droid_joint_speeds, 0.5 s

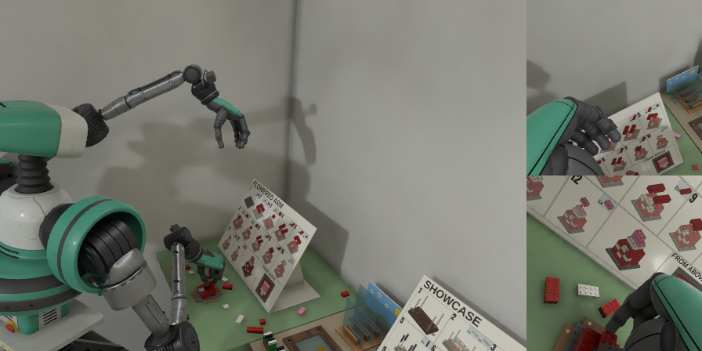R joints 15 24 -33 119 -9 -97 65, 451 -162 44, 2 1 -100, 85 -53 1, 4, tips 14 33 124, 16 58 125, 7 45 63, -10 43 56, -22 41 51. L joints 125 -11 -81 36 111 -79 26, 509 -197 500, -27 -22 -94, -82 57 10, 45, tips 15 -17 124, 21 -77 125, 4 -77 125, -13 -77 122, -28 -80 109. Torso joints 267. Base. Camera -427 -862 878, 79 47 -38, 52 -85 3

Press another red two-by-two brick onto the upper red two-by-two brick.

[-0.02, 0.02, 0.01, -0.02, 0.03, 0.08, -0.02, 1.00, 0.000, 0.000, 0.000, 0.000, 0.000, 0.000, 0.000, 0.000, 0.000, 0.000, 0.000, 0.000, 0.000, 0.000, 0.000, 0.00, 0.00, 0.00, 0.00, 0.00, 0.00, 0.00, 0.53, 0.000, 0.000, 0.000, 0.000, 0.000, 0.000, 0.000, 0.000, 0.000, 0.000, 0.000, 0.000, 0.000, 0.000, 0.000, 0.000, 0.000, 0.000, 0.000]
